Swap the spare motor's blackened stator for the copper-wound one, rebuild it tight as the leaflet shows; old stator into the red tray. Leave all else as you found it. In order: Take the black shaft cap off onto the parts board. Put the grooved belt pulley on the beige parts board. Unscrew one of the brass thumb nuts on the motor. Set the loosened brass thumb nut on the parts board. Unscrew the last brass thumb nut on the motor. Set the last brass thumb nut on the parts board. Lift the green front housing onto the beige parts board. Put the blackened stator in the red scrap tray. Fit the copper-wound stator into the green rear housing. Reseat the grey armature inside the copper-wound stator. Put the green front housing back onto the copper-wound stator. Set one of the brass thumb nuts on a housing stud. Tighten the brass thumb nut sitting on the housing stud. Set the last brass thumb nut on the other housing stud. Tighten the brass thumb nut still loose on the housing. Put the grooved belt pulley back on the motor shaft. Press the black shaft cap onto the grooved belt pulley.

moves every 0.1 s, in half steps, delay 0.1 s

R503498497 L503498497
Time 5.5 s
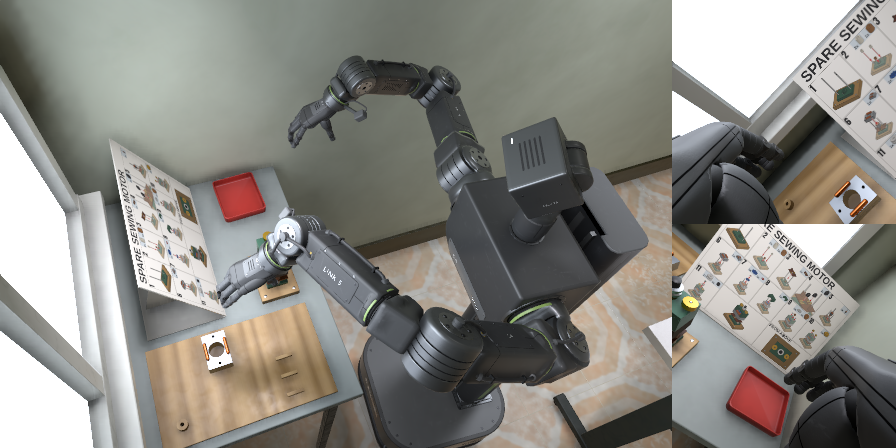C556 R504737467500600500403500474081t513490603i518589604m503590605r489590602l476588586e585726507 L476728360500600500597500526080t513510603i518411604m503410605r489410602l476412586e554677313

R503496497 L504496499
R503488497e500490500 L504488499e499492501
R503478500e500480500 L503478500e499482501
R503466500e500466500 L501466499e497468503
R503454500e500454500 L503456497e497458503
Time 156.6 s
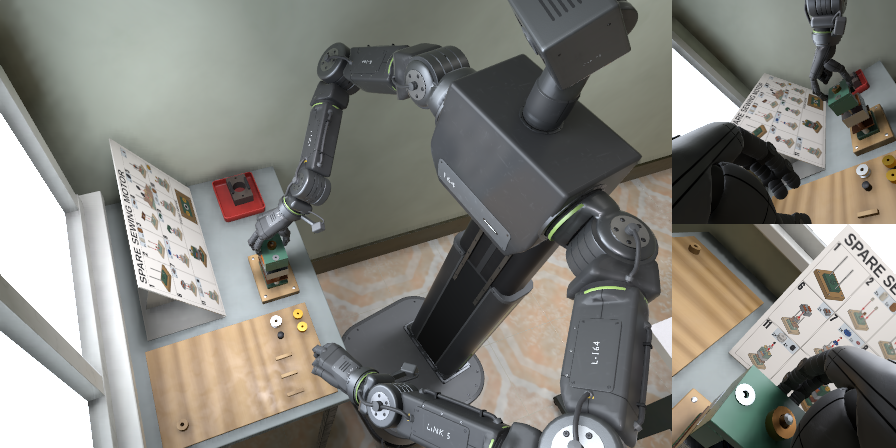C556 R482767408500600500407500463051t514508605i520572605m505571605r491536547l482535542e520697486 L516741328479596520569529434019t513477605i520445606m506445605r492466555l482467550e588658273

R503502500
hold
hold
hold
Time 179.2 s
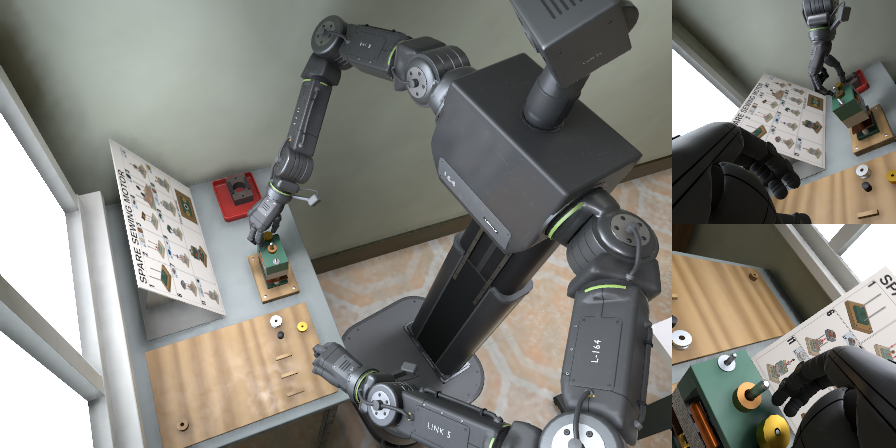C556 R480767412499600500431500428035t509515604i520562605m505562605r491534555l482533550e516685490 L516741328479596520569529434019t513477605i520445606m506445605r492466555l482467550e588658273

R464500468500492500500t503503500
R456498488500492500500t501504500
R462498513500492500500t498506499
R475498534500492500500
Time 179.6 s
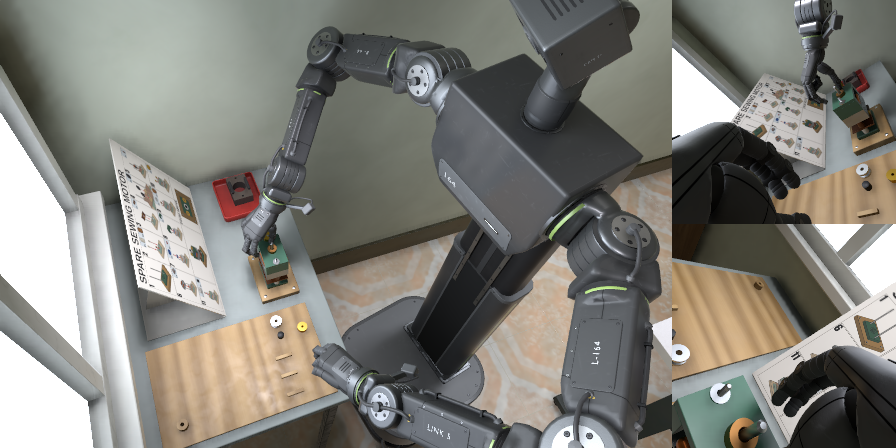C556 R476767407500600500434500425036t517513605i520562605m505562605r491534555l482533550e513688487 L516741328479596520569529434019t513477605i520445606m506445605r492466555l482467550e588658273

R498500548500492500500t493502499
R520500551499492501500t492498500
R540502542500492500500t493493501
R553500524500492500500t496488503
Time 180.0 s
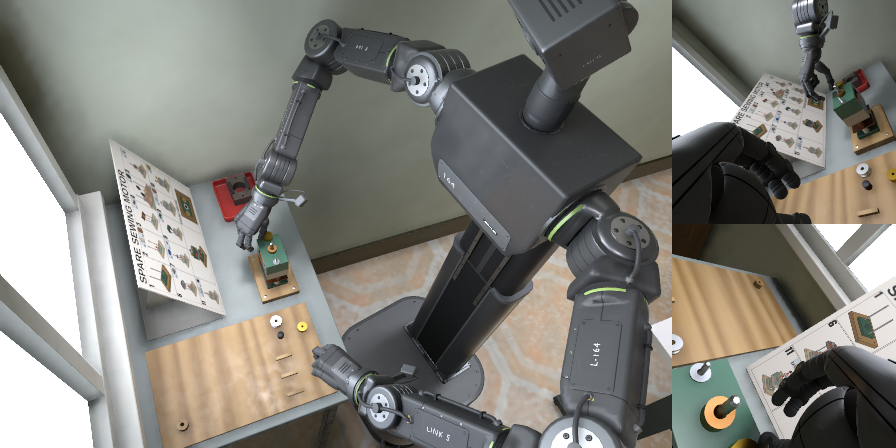C556 R473767412500600500437500422022t513527602i520562605m505562605r491534555l482533550e513683489 L516741327479596520569529434019t513477605i520445606m506445605r492466555l482467550e589658273

R551502497500492500500t500484503
R538500470500492500500t504486503
R511498455500492500500t504496501
R487498451500492500500t504501500
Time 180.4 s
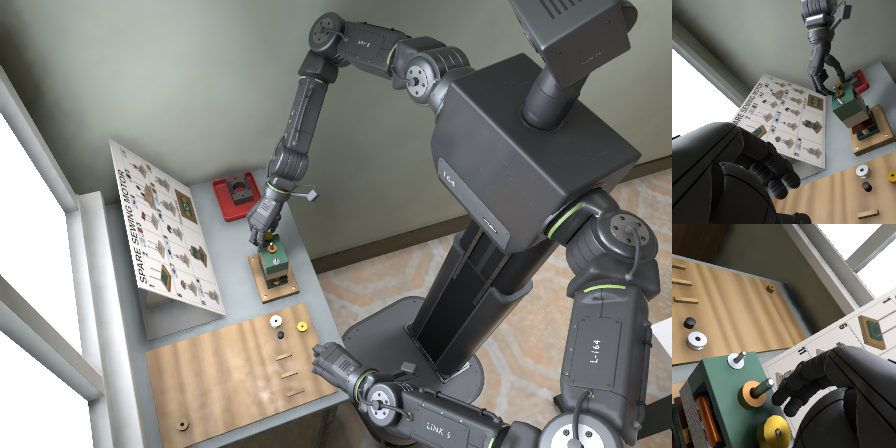C556 R480767413499600499441499419035t509514605i520562605m505562605r491534555l482533550e515682491 L516741328479596520569529434019t513477605i520445606m506445605r492466555l482467550e588658273

R467500462500492500500t503504499
R457498481500492500500t501505499
R462498507500492500500t498507499
R471498530500492500500t494507499
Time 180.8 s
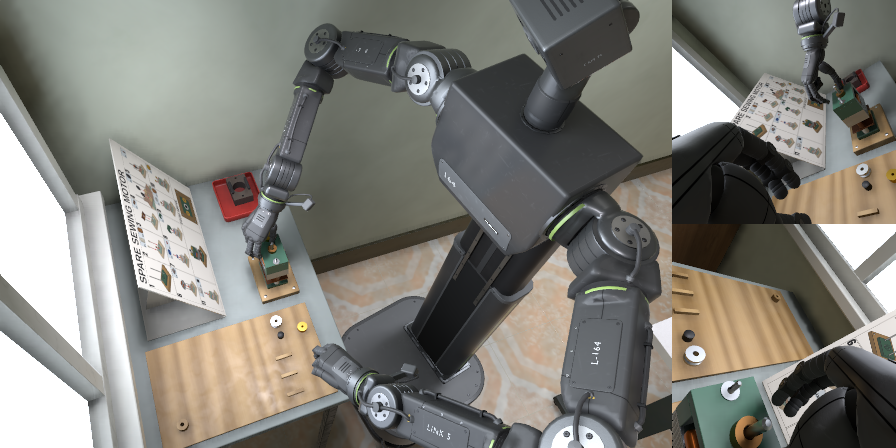C556 R477767406500600500445500417038t518511605i520562605m505562605r491534555l482533550e512686487 L516741327479596520569529434019t513477605i520445606m506445605r492466555l482467550e588658273

R491500550500492500500t491504499
R513502555500492500500t493499500
R534502548500492500500t493494501
R548502534501492501500t496489502
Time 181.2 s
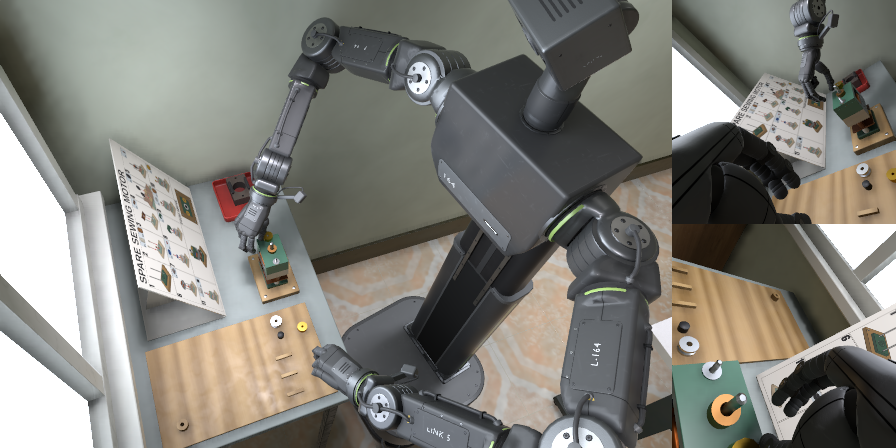C556 R473767411500600499448500414022t512527602i520562605m505562605r491534555l482533550e511682488 L516741327479596520569529434019t513477605i520445606m506445605r492466555l482467550e588658273

R544500518t500487503
Rt504485503
Rt504495501
Rt504501500
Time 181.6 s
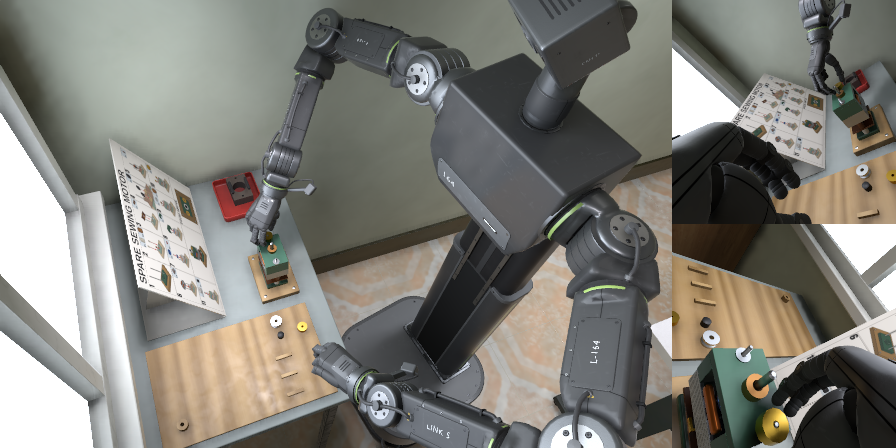C556 R479767416499600500451500413034t509515605i520562605m505562605r491534555l482533550e513679491 L516741328479596520569529434019t513477605i520445606m506445605r492466555l482467550e588658273

hold
hold
hold
R510498484
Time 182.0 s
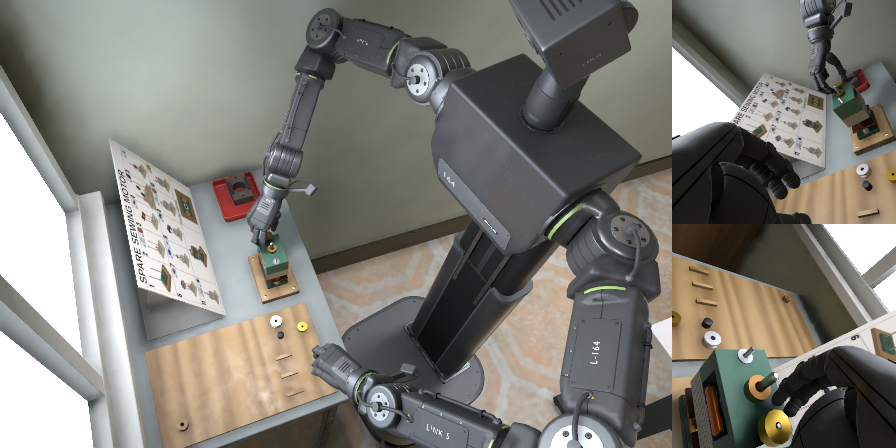C556 R480767415500600500451500413034t512516605i520562605m505562605r491534555l482533550e513679491 L516741328479596520569529434019t513477605i520445606m506445605r492466555l482467550e588658273

R515498467
R505498452
R490498448
R471500458t500501500
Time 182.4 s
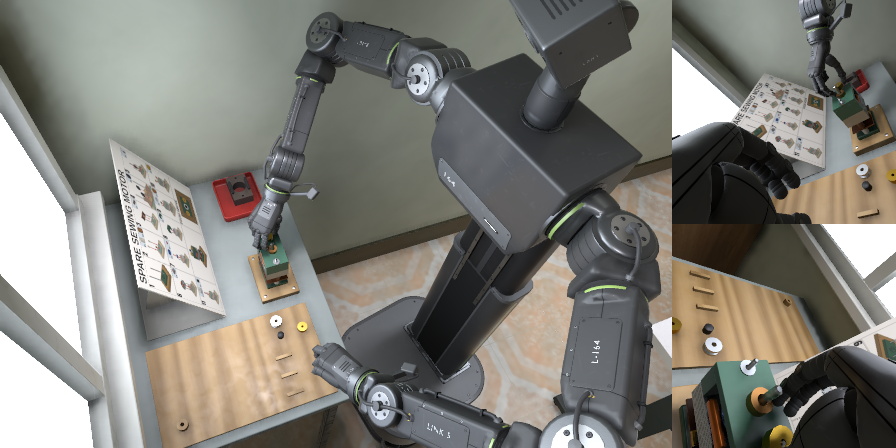C556 R481767410500600500451500413034t513515605i520562605m505562605r491534555l482533550e513683489 L516741328479596520569529434019t513477605i520445606m506445605r492466555l482467550e588658273

R460498475e477510475
R459498505t497505499
R466498529t494505499
R485498550t491504499
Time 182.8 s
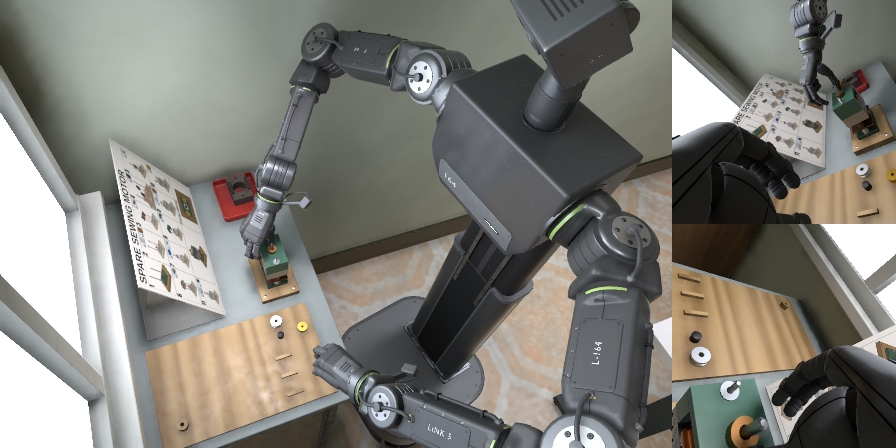C556 R476767406500600500451500413034t520515605i520562605m505562605r491534555l482533550e510685486 L517741327479596520569529434019t513477605i520445606m506445605r492466555l482467550e588658273

R508500558t489499500
R532502551t492494501
R547502538t492486502
R543502525t495479504
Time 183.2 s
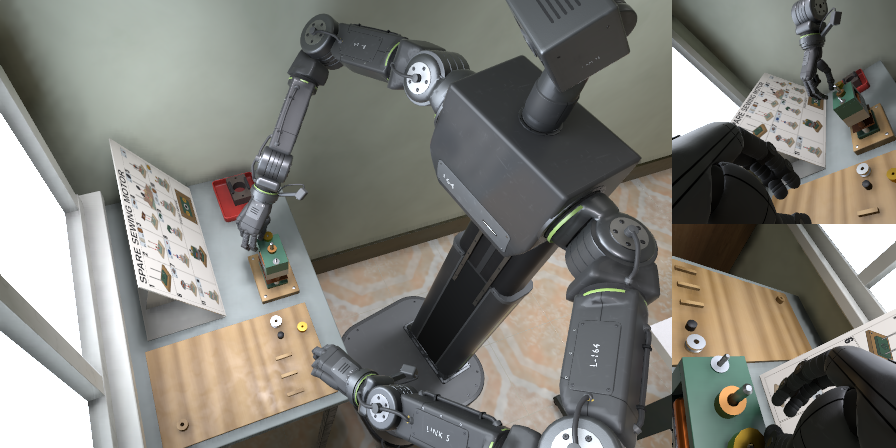C556 R475767413499600500451499413016t509533600i520562605m505562605r491534555l482533550e512679490 L516741327479596520569529434019t513477605i520445606m506445605r492466555l482467550e589658273

R531502514t502477504
Rt507481502
Rt506498500
Rt505505500
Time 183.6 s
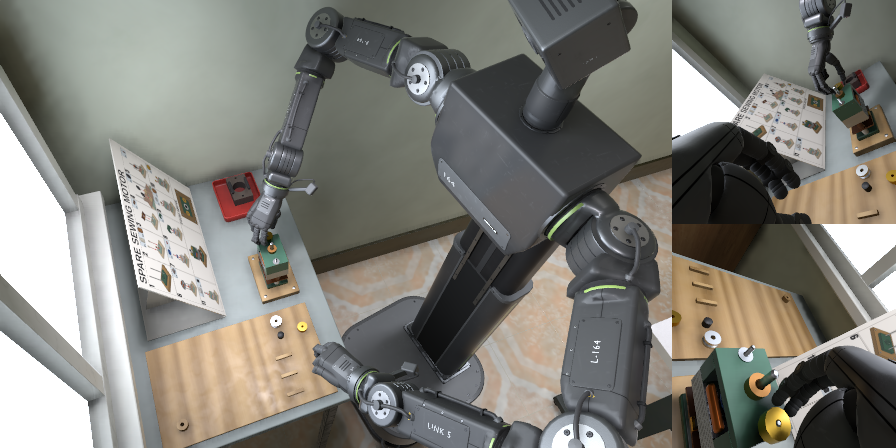C556 R480767416500600500451500413038t508511604i520562605m505562605r491534555l482533550e513679491 L517741328479596520569529434019t513477605i520445606m506445605r492466555l482467550e588658273

hold
hold
R504500501t500503500i500498500m500498500
R504502501t500507500i500493500m500492500
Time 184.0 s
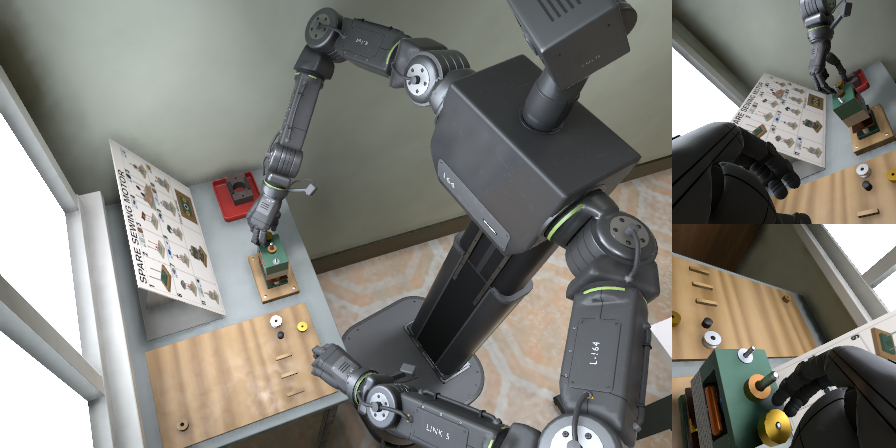C556 R480767415500600500451500413034t512515604i520562605m505562605r491534555l482533550e513678491 L516741328479596520569529434019t513477605i520445606m506445605r492466555l482467550e588658273

Ri500495500m500495500
Rt501510498i500496499m500496499r500500499l500500499
Rt502522493i499491497m500491496r500500498l501500498
Rt504531486i498485495m500485493
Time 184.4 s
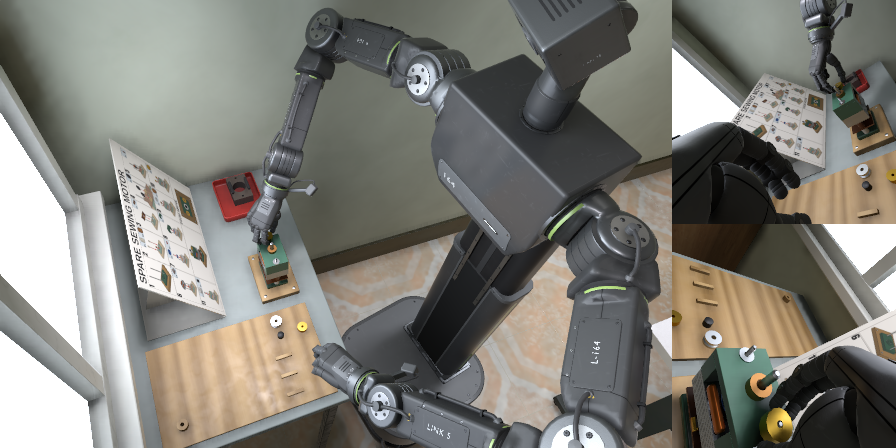C556 R480768415500600500451500413022t513522604i520557605m505557605r491534555l482533550e513679491 L516741328479596520569529434019t513477605i520445606m506445605r492466555l482467550e588658273

Rt503527488i498487496m500487495r500500498l501500498
Rt503528488i498486496m499486495r500500498l501500498
R503498500t502528487i498485495m499485494r500500498
R503498500500506500500t500521492i499489497m499489496r500500498l500500498
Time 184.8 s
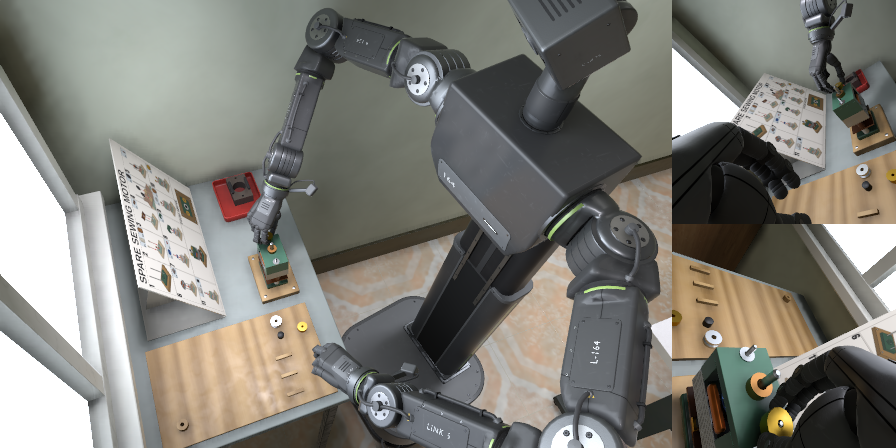C556 R480768415500600500451500413016t514526603i519554605m505555604r492534552l483533547e513679491 L516741328479596520569529434019t513477605i520445606m506445605r492466555l482467550e588658273

R504500501500536500500r500500498l500500498
R504500501500570500500r500500498
R501500501500602500500t501523490i499489496m500488495r500500498l500500498
R500498503499618501500t503526488i498487495m500485493r500501498
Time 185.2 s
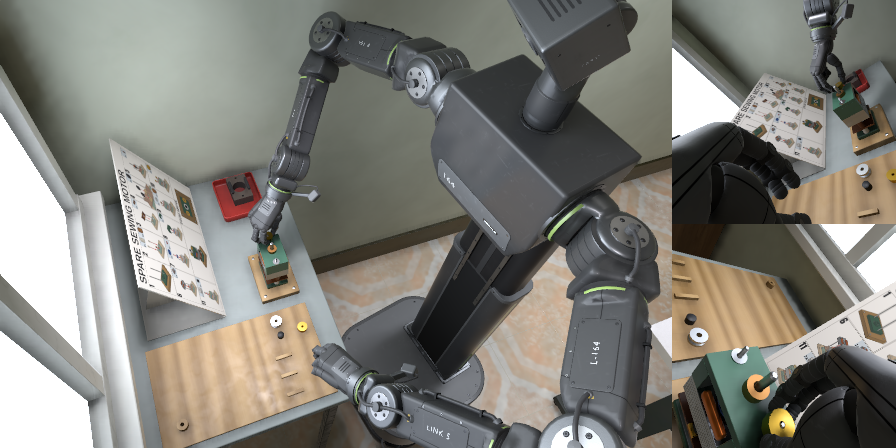C556 R480768415501600500433501425016t512526603i520554604m504556605r492534550l482533545e515681492 L516741328479596520569529434019t513477605i520445606m506445605r492466555l482467550e588658273

R499498504500626503500t505529486i498487495m500483492l500501499
R499498504500626503500t507530485i498487495m500482491r500501498l500501499e541602456
R500498506501598501500
R501498507501558501500m498481491r500501499l500501499
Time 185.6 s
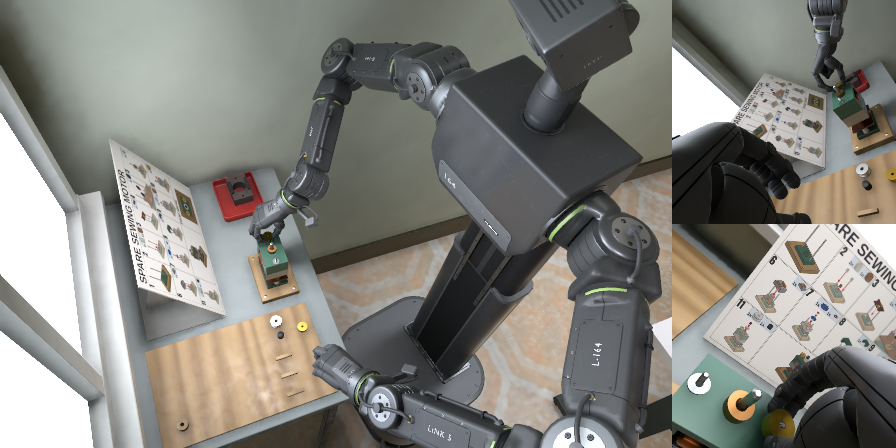C556 R480768415500600500400500491015t509527603i521552604m508556605r492535548l482534543e523699487 L516741327479596520569529434019t513477605i520445606m506445605r492466555l482467550e588658273

hold
Rt510530485r500501499
hold
hold
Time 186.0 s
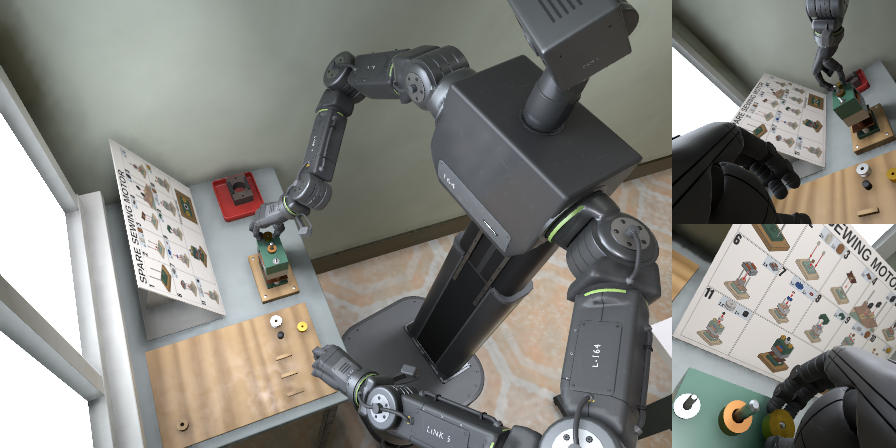C556 R480768414499600500400499502015t509527603i521551604m505557605r492536547l482535543e524701485 L516741327479596520569529434019t513477605i520445606m506445605r492466555l482467550e589658273

Rt506519492i498493497m499488495
Rt500503499i499498499m500498499
R501498507t499499500i499500500m501501500
Rt499498500i499500500m501502500
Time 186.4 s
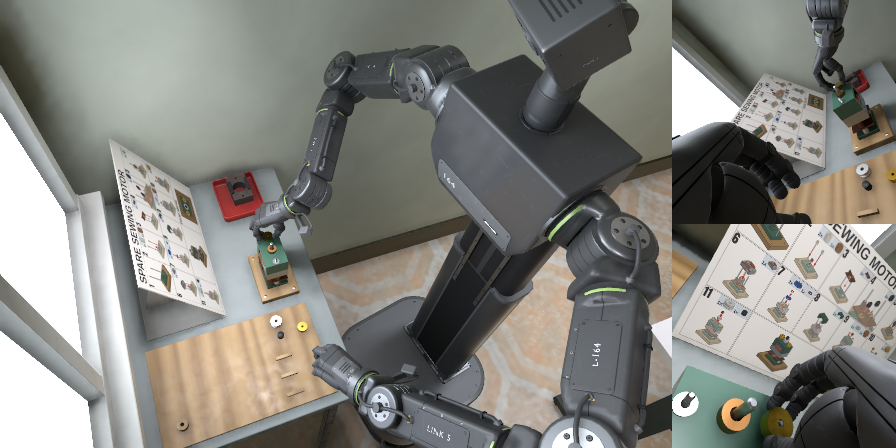C556 R480768415499600500400499502017t510526603i522554604m505557605r492536547l482535543e524701485 L516741327479596520569529434019t513477605i520445606m506445605r492466555l482467550e589658273

Rt499498500i499500500m500502500
Rt499498500i500500499m500502500
Rt500492500i499505500m500505500r500499502l500499502
Rt502493501i499507500m500503500r500498505
Rt503494501i498507501r500499504l500500504
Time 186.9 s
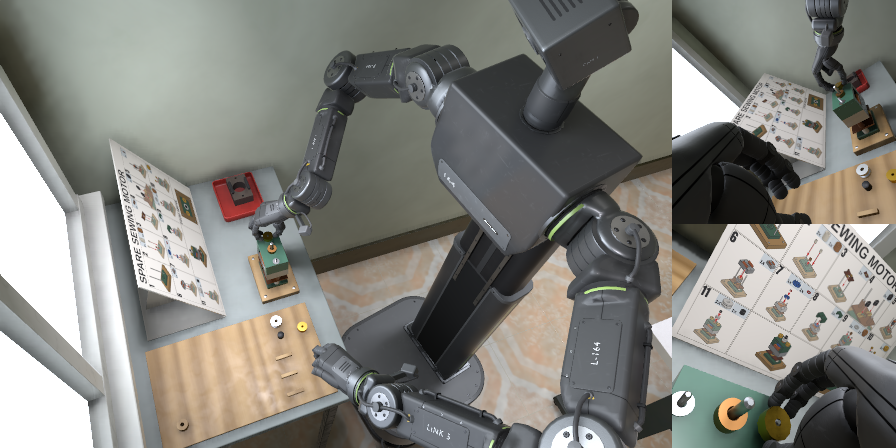C556 R480768416499600500400499502027t509520603i521559605m505562605r492535548l482534544e524701485 L516741328479596520569529434019t513477605i520445606m506445605r492466555l482467550e588658273

Ri499503501r500498503l500500503
Ri499500500r500500504
Rt501500500l500500501
R503498500500484500500i500499500r500500503l501499503
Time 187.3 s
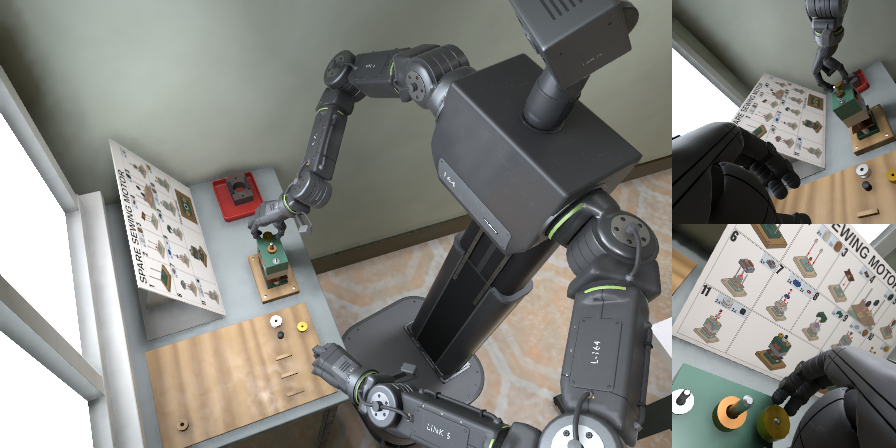C556 R480768416500600500400500502034t512516604i520563605m505562605r492533552l481534547e524701485 L516741328479596520569529434019t513477605i520445606m506445605r492466555l482467550e588658273

R503498500500448500500
R503500500500410500500r500500501
R501500501500386500500
R501498501499378499500
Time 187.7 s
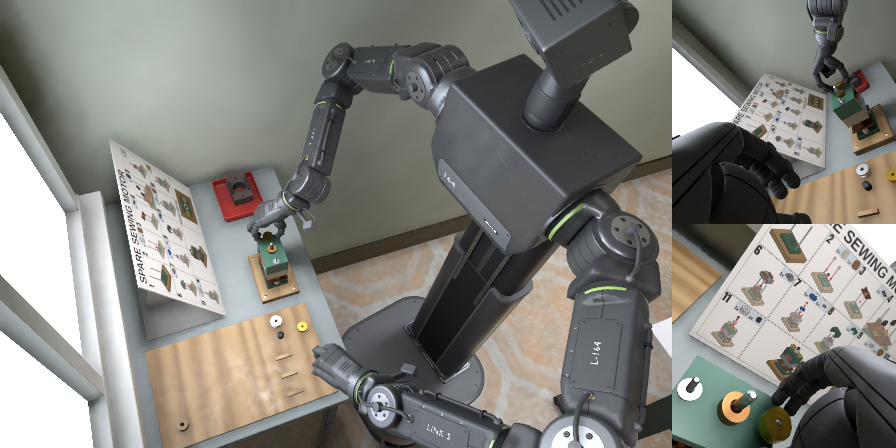C556 R480768415500600501404500471033t512516604i520562605m505562605r492534555l482533550e521692490 L516741328479596520569529434019t513477605i520445606m506445605r492466555l482467550e588658273

R503498503499378499500
R501496501497390500500t500503500i500497500m500497500
R499494501496426501500t500508500i500495500m500491500
R497492503496464501500t500510500i500495500m500490500
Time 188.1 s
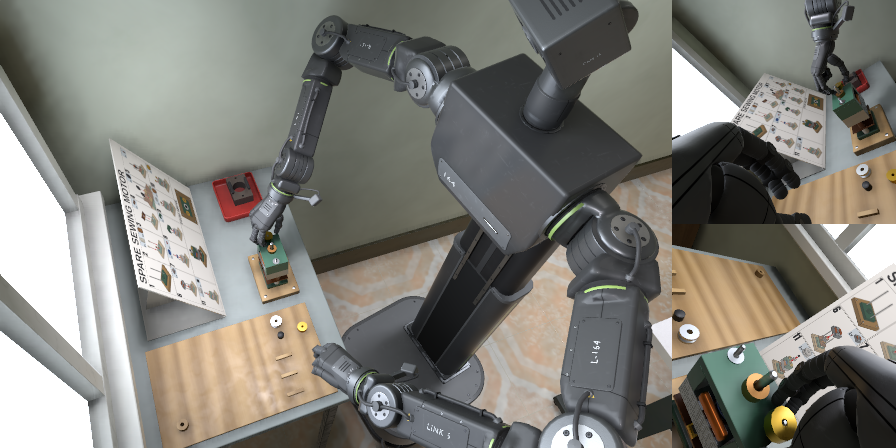C556 R480768415500600501442501418031t512518604i520561605m505561605r492534555l482533550e514680491 L516741328479596520569529434019t513477605i520445606m506445605r492466555l482467550e588658273

Rt500504500i500495500m500495500
Rt500503500i500495500m500501500
Rt501506498i500497499m500495498
Rt502520493i499491497m499487495r500500498l500500499
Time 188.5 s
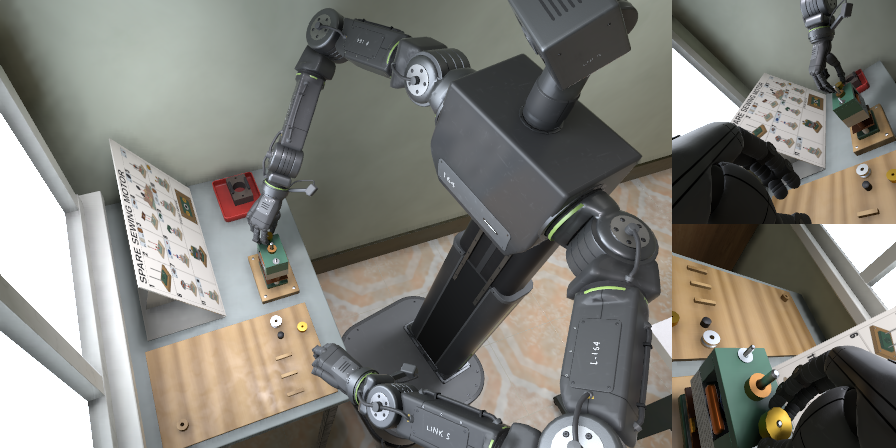C556 R480768416500600500450500413020t513524604i520556606m505557606r492534555l482533550e513679492 L516741328479596520569529434019t513477605i520445606m506445605r492466555l482467550e588658273

R503500500t503525490i498488495m499484493l500500498
Rt502523491i498488496r500500497
Rt502523491m500485494l501500498
R503498500500510500500r500500498l501500498
R506500500501542499500r500500498
R504500501500580500500r500500498l500500498
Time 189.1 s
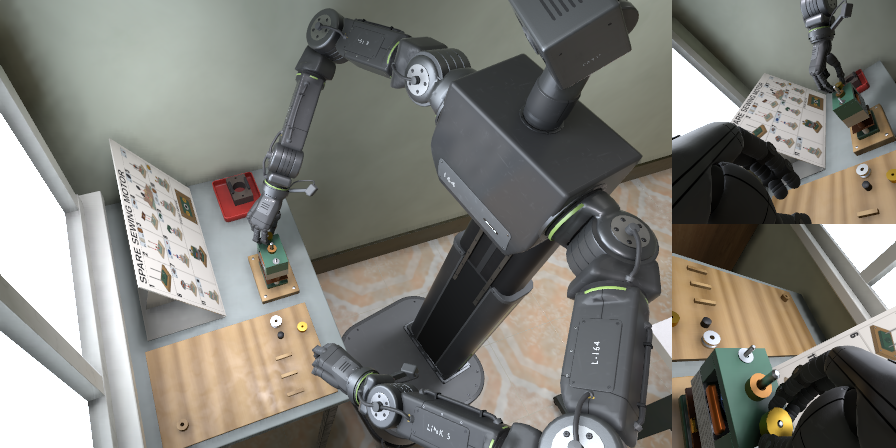C556 R480768416500600499449500414016t513526604i520554605m505555605r492534552l483533547e514679491 L516741328479596520569529434019t513477605i520445606m506445605r492466555l482467550e588658273

R503498500501610501500e540568497
R501498501500624503500t506527488i498488496m499482492r500500498l500500498
R499498504500628503500t509530486i498487495m498479490r500500498
R500498506500620503500t512532484i497486495m498477489l500501498
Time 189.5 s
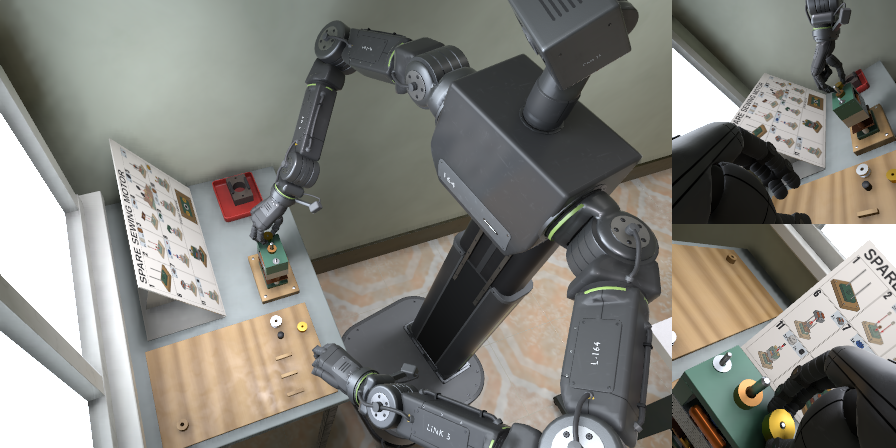C556 R480768415501600500410501457015t506527603i520552604m506556606r492534550l482533545e521692490 L516741327479596520569529434019t513477605i520445606m506445605r492466555l482467550e588658273

R500498506500584503500i497487495m500479489r499501499
R500498506501546501500t513529486m502482491
R503498506t514526488i497488495m499484492r500501499l500501499
Rt513522491i497489496m498487494r500501499
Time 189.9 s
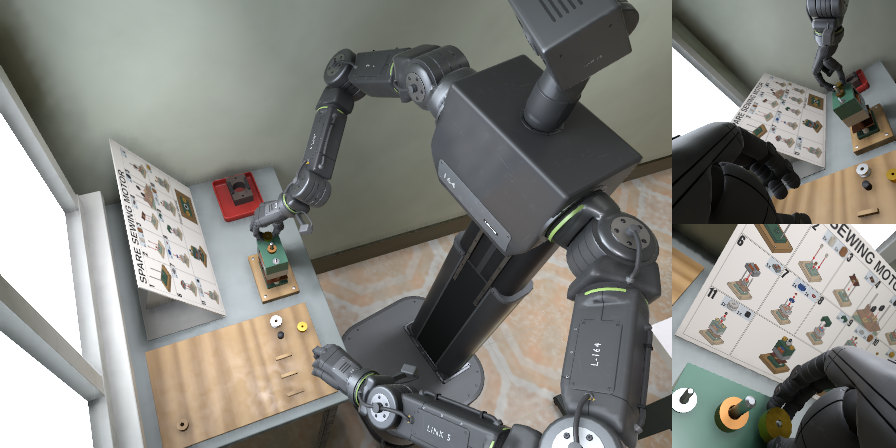C556 R480768415500600500400500500014t507527603i521553605m506554605r492534548l482534543e524701486 L516741327479596520569529434019t513477605i520445606m506445605r492466555l482467550e588658273

Rt512519493i497490497m501491496
Rt509516494i497490497m500494497
Rt504508498i499495499m501497499
Rt499500500i501499500m501500500
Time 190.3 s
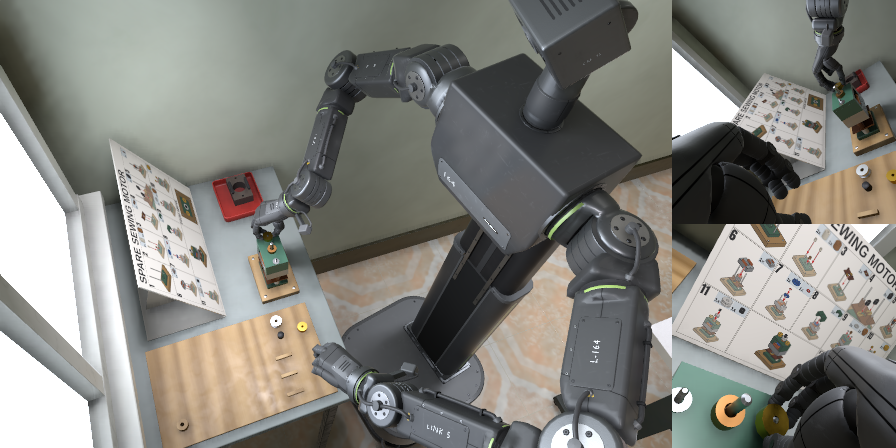C556 R480768416500600500400500502015t510527604i522556605m504552604r492535547l482535543e525702485 L516741328479596520569529434019t513477605i520445606m506445605r492466555l482467550e588658273

Rt500499500i501500500m500501500
Rt500499500i500501500m500502500
Rt501498500i500502500m500502500
Rt501497500i500503500m500503500
Rt502490500i499508499m500509500r500500501l500500502
Rt502492500i498505499m501510500r500499505l500499503
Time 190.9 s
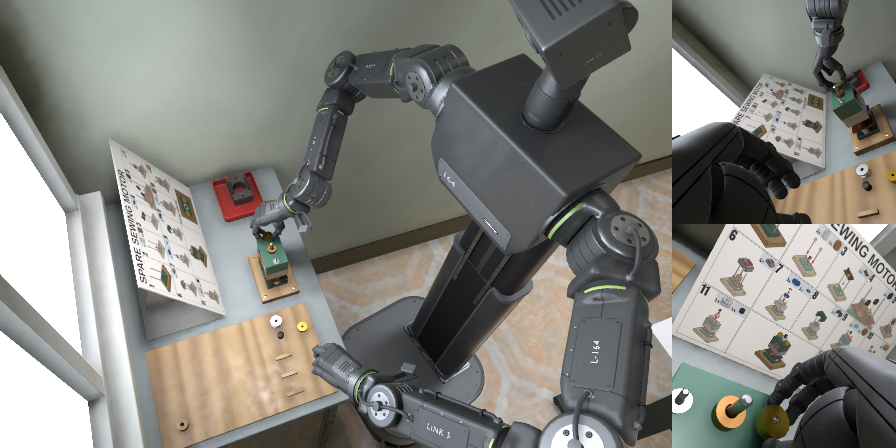C556 R480768416500600500400500502020t510524604i522558606m504555605r492535547l482535543e525702485 L516741328479596520569529434019t513477605i520445606m506445605r492466555l482467550e588658273

Rt502494501i498502500r500500504l501498505
Rm501502501r500499503l500499503
Rr500500502
Rl500500501
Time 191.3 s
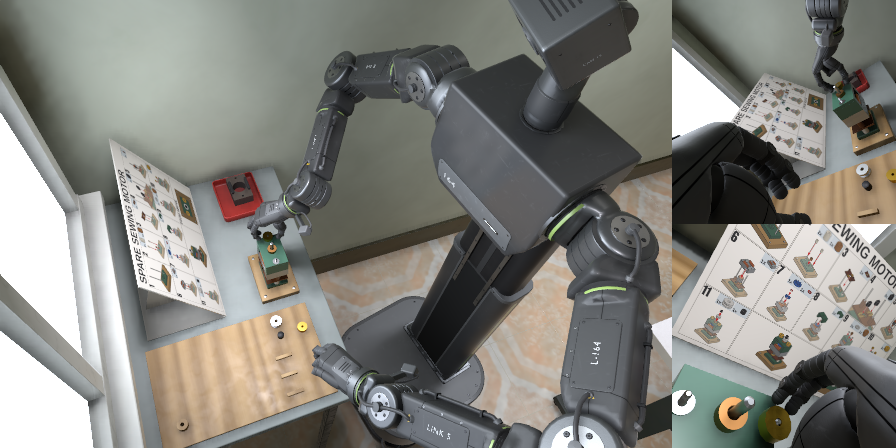C556 R480768416500600500400500502035t512516604i520563605m505564605r492534552l482533547e525702485 L516741328479596520569529434019t513477605i520445606m506445605r492466555l482467550e588658273

R500498500500474500500m500499500r500500502
R500498500500436500500l500500501
R503500500500400500500r500500502l500500501
R504500501500382500500r500500502l500500501
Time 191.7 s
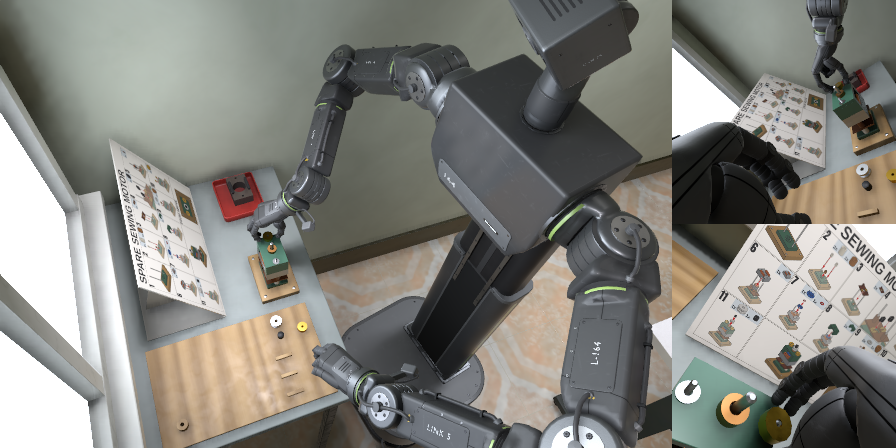C556 R480768415500600501403500475034t512516605i520562605m505562605r492534554l482533548e522695489 L516741328479596520569529434019t513477605i520445606m506445605r492466555l482467550e588658273

R504498501499378499500l500500501
R504496501499378499500
R500494503497400500500t501506500i500495500m500495500l501500501
R497494503496438501500i500490500m500490500
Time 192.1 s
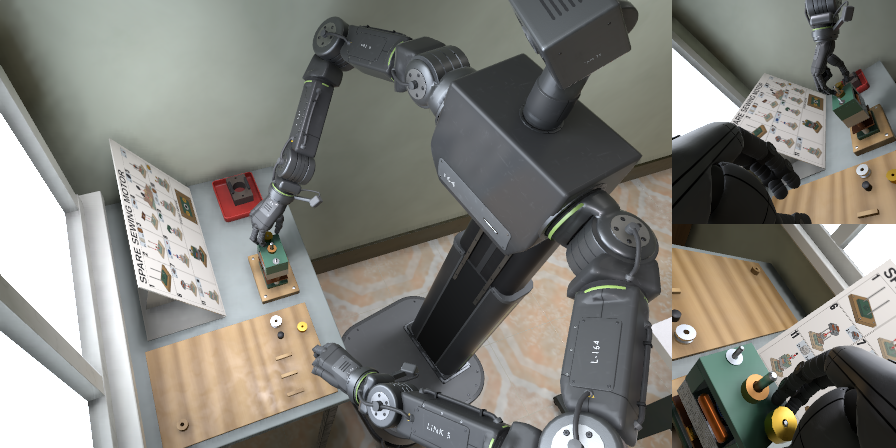C556 R481768415501600501435502424034t512516605i520562605m505562605r492534555l482533549e517684492 L516741328479596520569529434019t513477605i520445606m506445605r492466555l482467550e588658273

Ri500495500m500495500
Rt500505500i500494500m500494500
Rt500505500i500499500m500501500
hold
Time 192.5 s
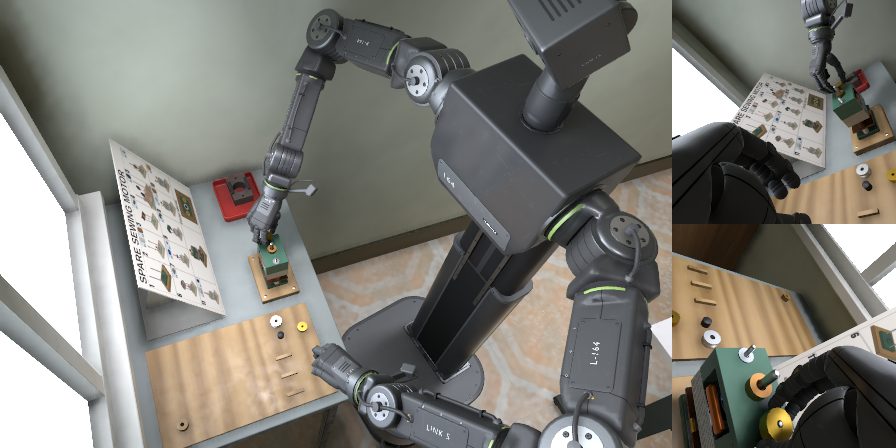C556 R480768415500600500450500413020t513523605i520556606m505556606r492534556l482533550e514679492 L516741328479596520569529434019t513477605i520445606m506445605r492466555l482467550e588658273

Rt501511497i499492498m500493497r500500499
Rt502524490i498484494m500484493r500500497l500500498
Rt504532483i497479491m499480490
Rt504530484i496481492m499482491
R506498500500518500500t505532484i496481493m499481492r500500498l500500498
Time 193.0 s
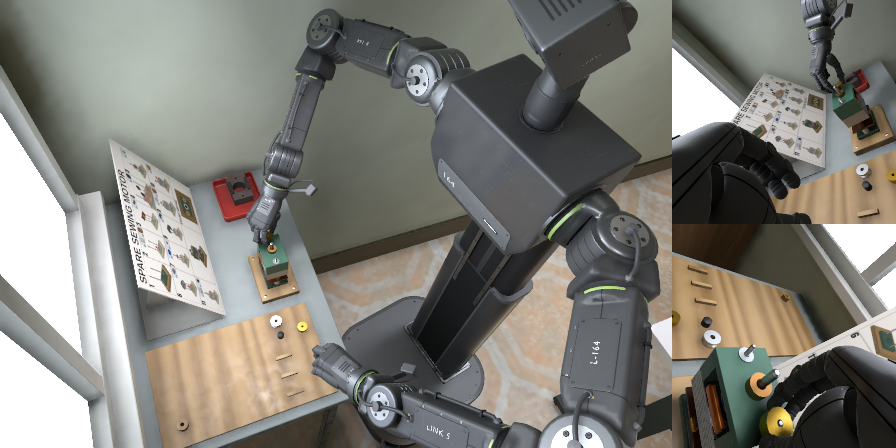C556 R480768416500600500450500413016t512526604i522554605m505555605r492534553l482533548e514679492 L516741328479596520569529434019t513477605i520445606m506445605r492466555l482467550e588658273

R504498499500556500500t506533483i496481493m500481491r500500498e521528504
R503498500500592500500m500480491r500500498l500500498
R501498501500616503500t508530486i495486494m501483492r500500498l500501498
R499496501500626503500t510524490i495490496m503485494r500500498
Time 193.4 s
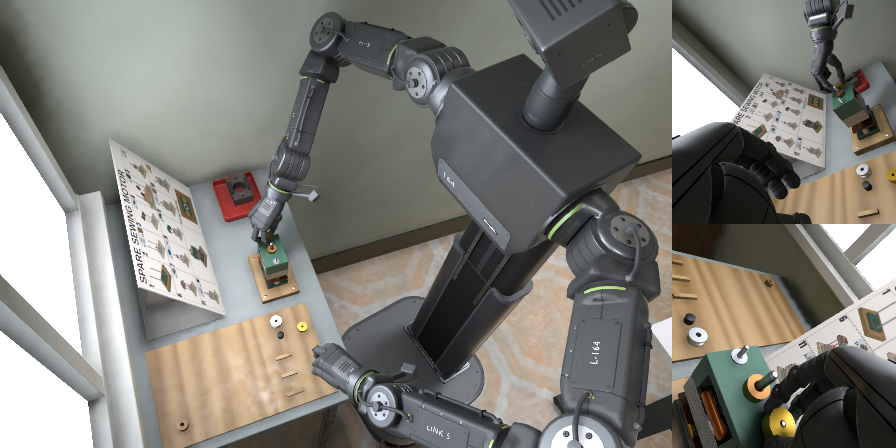C556 R480768415501600500432501427013t508527603i523550605m502555605r492534551l482533546e516683492 L516741328479596520569529434019t513477605i520445606m506445605r492466555l482467550e588658273

R499496504500628503500t513518494i496494498m502488495r500500498l500501498
R497496506501610501500t514513496i497494498m500489496r500501498
R501498507501572501500t509510498i498496499m499490497l500501498
Rt508509498i498497499m499490497
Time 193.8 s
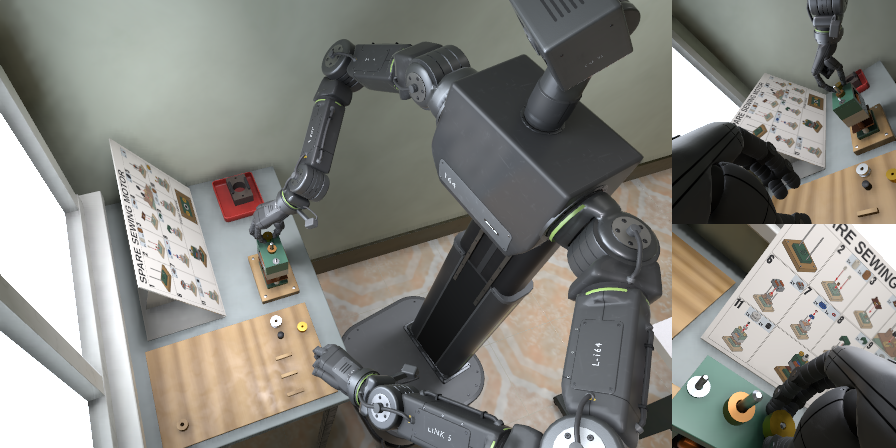C556 R480768414500600499401500486016t510526604i521551605m506557606r492534549l482535544e523698487 L516741327479596520569529434019t513477605i520445606m506445605r492466555l482467550e588658273

Rt509512497i498494498m499489496r499501499
Rt504511496m499488495
Rt500513496i498492498m499486494
Rt499512496i498493498m500488495
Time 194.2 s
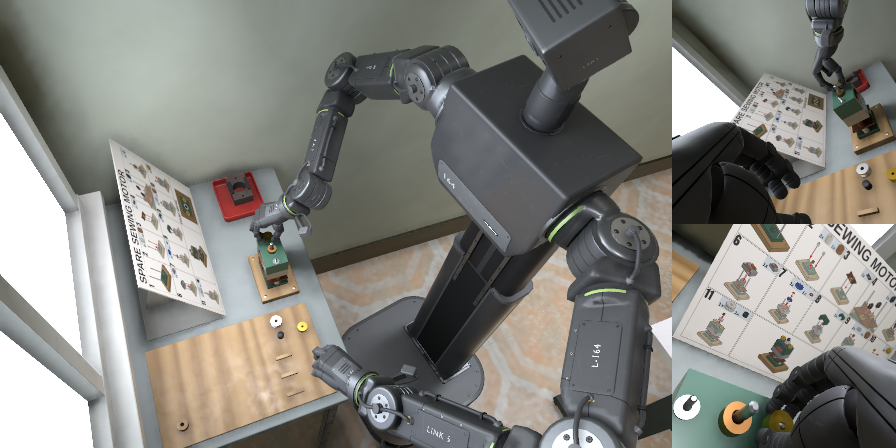C556 R480768414499600500400499502013t517528604i521551605m505556606r491535547l482535543e525702485 L516741327479596520569529434019t513477605i520445606m506445605r492466555l482467550e589658273

Rt500504499i499498499m500495499
Rt500499500i500501500m500501500
Rt500498500i500502500m500501500
Rt500498500i499502500m500502500
Rt500497500i499501500m500502500
Rt499495500i499504499m500505499r500500501l500500501
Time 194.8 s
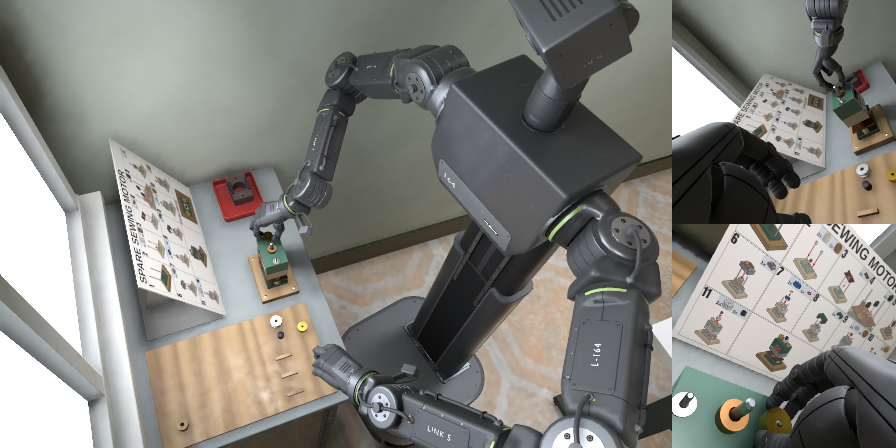C556 R480767415499600500400499502019t518525604i522556606m505558606r491535547l482535543e525702485 L516741328479596520569529434019t513477605i520445606m506445605r492466555l482467550e588658273

Rt497491500i499507499r500500503l500499503
Rt496493500i498507499r500499503l501497503
Ri499504500m500501500r500499506l500499503
Rt498499500i499500500l501498503
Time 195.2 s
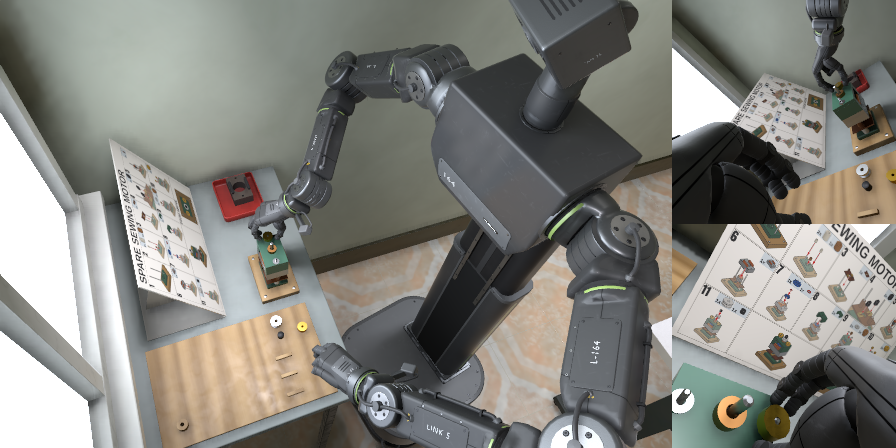C556 R480768416500600500400500502033t515517604i520563605m505563606r491535550l482533546e525702485 L516741328479596520569529434019t513477605i520445606m506445605r492466555l482467550e588658273

hold
R501498501500496500500t499500500r500500502l501499502
R500498500500464500500
R500500500500424500500l500500501
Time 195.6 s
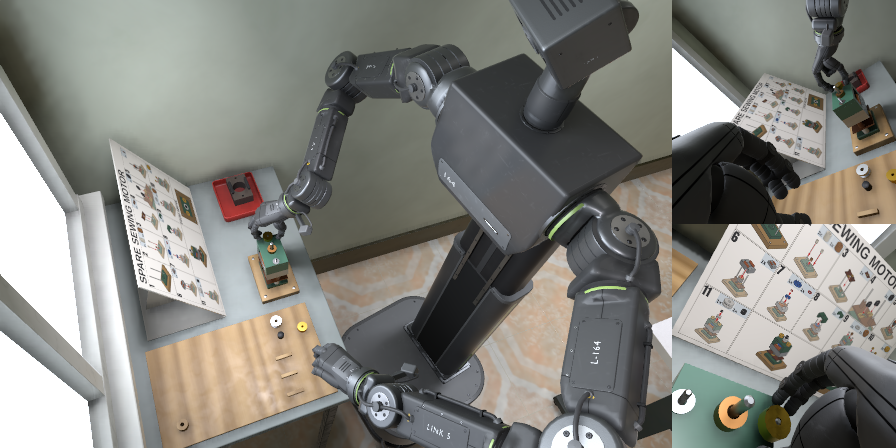C556 R480768416500600500400500501033t513517604i520562605m505563606r491534554l482532548e525702485 L516741328479596520569529434019t513477605i520445606m506445605r492466555l482467550e588658273

R501500501500394500500l500500501
R503498503499380499500
R504498501499378499500
R504496501499380499500m500498499
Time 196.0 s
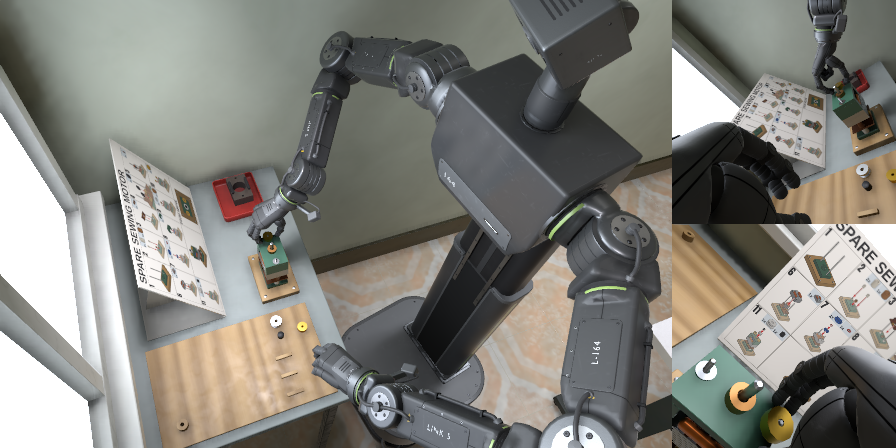C556 R480768415500600501416501446033t513517604i520562605m505563606r491534555l482532549e519687492 L516741328479596520569529434019t513477605i520445606m506445605r492466555l482467550e588658273

R500494500496410501500t500506500i500495500m500494499
Rt500510500i500490500m500495500
R499494501m500496500
Rt500503500i500496500m500496500
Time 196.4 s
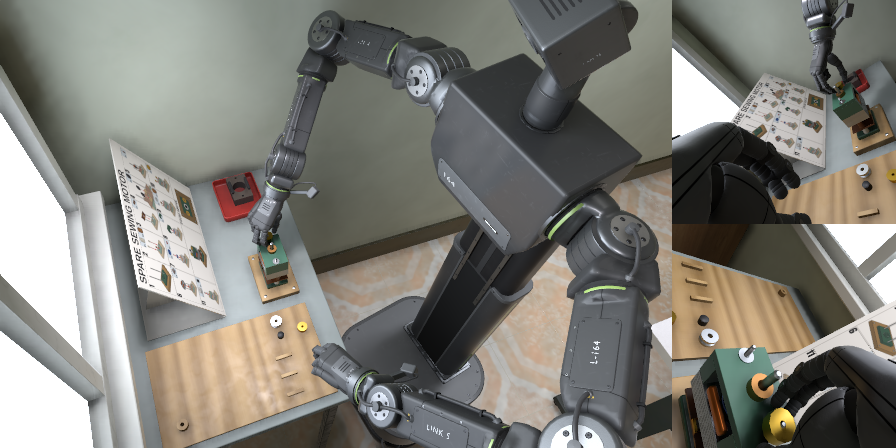C556 R480768415500600500449500414025t513521604i520558605m505559605r491534555l482532549e514680492 L516741328479596520569529434019t513477605i520445606m506445605r492466555l482467550e588658273

R503498503500500500500t500498500i500501500m500495500
Rt500502499i500497499m500499499
Rt501517495i499490497m500492497r500500499l500501499
R503498500t503530487i498483494m499486493r500500497l501501498
